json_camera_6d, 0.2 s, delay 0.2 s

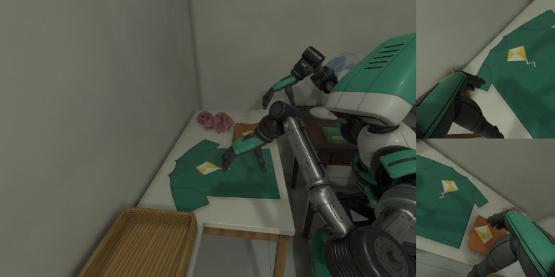R 304 -134 878, 9 87 48, -94 -8 32, 96, tips 15 -12 123, 21 106 124, 4 106 125, -13 107 122, -28 104 102. L 118 90 661, 9 87 48, 94 8 -32, 96, tips 15 12 123, 21 -106 124, 4 -106 125, -13 -107 122, -28 -104 102. Base. Camera 553, -9 -87 -48
{"right": {"position": [0.304, -0.134, 0.878], "rotation": [-0.322, 0.480, -0.816, -0.943, -0.084, 0.323], "gripper": 0.096, "thumb": [0.015, -0.012, 0.123], "index": [0.021, 0.106, 0.124], "middle": [0.004, 0.106, 0.125], "ring": [-0.013, 0.107, 0.122], "little": [-0.028, 0.104, 0.102]}, "left": {"position": [0.118, 0.090, 0.661], "rotation": [0.322, -0.481, 0.816, 0.943, 0.084, -0.323], "gripper": 0.096, "thumb": [0.015, 0.012, 0.123], "index": [0.021, -0.106, 0.124], "middle": [0.004, -0.106, 0.125], "ring": [-0.013, -0.107, 0.122], "little": [-0.028, -0.104, 0.102]}, "base": [0.000, 0.000, 0.000]}

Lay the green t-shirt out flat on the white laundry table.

{"right": {"position": [0.305, -0.135, 0.878], "rotation": [-0.322, 0.480, -0.816, -0.943, -0.085, 0.322], "gripper": 0.096, "thumb": [0.015, -0.012, 0.123], "index": [0.021, 0.106, 0.124], "middle": [0.004, 0.106, 0.125], "ring": [-0.013, 0.107, 0.122], "little": [-0.028, 0.104, 0.102]}, "left": {"position": [0.119, 0.090, 0.661], "rotation": [0.322, -0.481, 0.816, 0.943, 0.085, -0.322], "gripper": 0.096, "thumb": [0.015, 0.012, 0.123], "index": [0.021, -0.106, 0.124], "middle": [0.004, -0.106, 0.125], "ring": [-0.013, -0.107, 0.122], "little": [-0.028, -0.104, 0.102]}, "base": [0.000, -0.002, 0.114]}
